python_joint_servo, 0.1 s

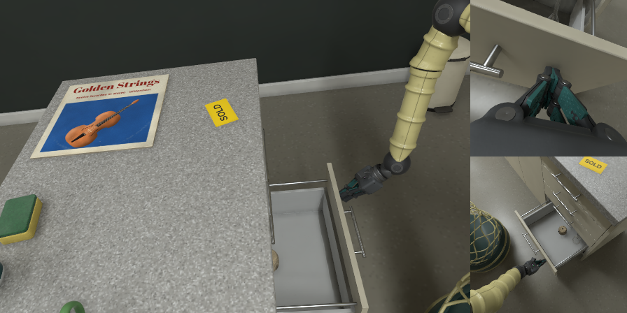R joints 92 18 16 101 -41 38 -27, 687 -113 181, 50 50 -70, 71 -70 1, 0. Torso joints 464. Camera 273 671 1295, 56 -43 -71, -70 -70 -13
arm.servo_j([1.598, 0.313, 0.283, 1.760, -0.713, 0.658, -0.474])
arm.gripper.move(0.000)
torso.move(0.464)

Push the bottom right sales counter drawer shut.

arm.servo_j([1.597, 0.286, 0.298, 1.729, -0.695, 0.636, -0.463])
